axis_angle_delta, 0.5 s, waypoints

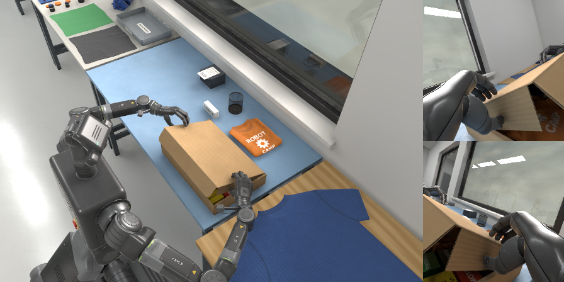R 531 -158 136, 20 73 -65, 61 43 67, 39, tips 13 18 124, 21 72 125, 4 73 126, -12 69 122, -27 69 109. L 527 253 135, 22 -72 -66, -62 42 -66, 42, tips 13 -18 124, 21 -75 125, 4 -75 125, -12 -74 122, -28 -76 110. Base. Camera -72 -850 1385, 39 55 -74, 82 -57 1

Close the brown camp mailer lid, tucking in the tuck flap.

right position: -2.2 -1.5 2.2; rotation: 0.43 0.90 0.06 0.3; gripper: 4.6; thumb: 0.3 -0.1 0.0; index: 0.0 0.5 0.0; middle: 0.0 0.5 0.0; ring: 0.0 0.9 0.0; little: 0.0 1.0 0.0
left position: 0.1 1.0 -0.1; rotation: -0.63 0.64 0.44 0.2; gripper: 4.1; thumb: 0.3 -0.1 0.1; index: 0.0 0.0 0.0; middle: 0.0 0.0 0.0; ring: 0.0 -0.1 0.0; little: 0.0 -0.1 0.0
base: 0.0 0.0 0.0
